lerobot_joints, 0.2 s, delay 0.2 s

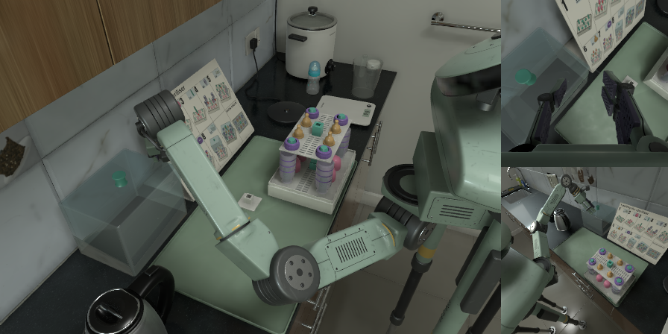R joints -53 99 53 82 68 95 22, 780 9 1136, 27 -53 -80, -88 -47 1, 56. Torso joints 616. Base. Camera 407 678 1701, 20 -75 -64, -97 -24 -2
{"j1.pos": -53.5, "j2.pos": 98.8, "j3.pos": 52.8, "j4.pos": 82.4, "j5.pos": 67.9, "j6.pos": 94.5, "j7.pos": 21.7, "grip.pos": 47, "t1.pos": 616.0, "forward.pos": 0.0, "left.pos": 0.0, "turn_left.pos": 0.0}

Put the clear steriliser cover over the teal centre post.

{"j1.pos": -43.7, "j2.pos": 98.5, "j3.pos": 54.4, "j4.pos": 58.0, "j5.pos": 70.0, "j6.pos": 93.6, "j7.pos": 40.2, "grip.pos": 47, "t1.pos": 616.0, "forward.pos": -0.1, "left.pos": -0.2, "turn_left.pos": 0.0}
